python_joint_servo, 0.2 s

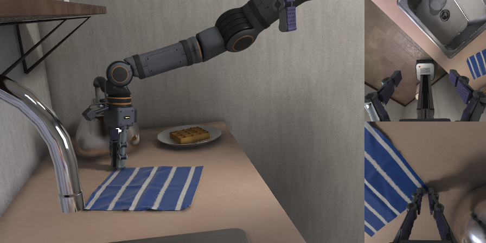R joints 22 51 42 53 -71 -28, 449 -657 24, 17 -1 -99, -17 -99 -2, 14. L joints 80 -23 35 -4 -116 21, 630 -16 358, 0 0 -100, 0 -100 0, 106. Torso joints 881. Camera 1095 157 394, -72 -64 -26, -65 76 -8
right.servo_j([0.385, 0.892, 0.727, 0.920, -1.240, -0.488])
right.gripper.move(0.014)
left.servo_j([1.395, -0.408, 0.614, -0.077, -2.021, 0.369])
left.gripper.move(0.106)
torso.move(0.881)

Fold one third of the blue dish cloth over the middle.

right.servo_j([0.356, 0.877, 0.801, 0.806, -1.240, -0.399])
right.gripper.move(0.015)
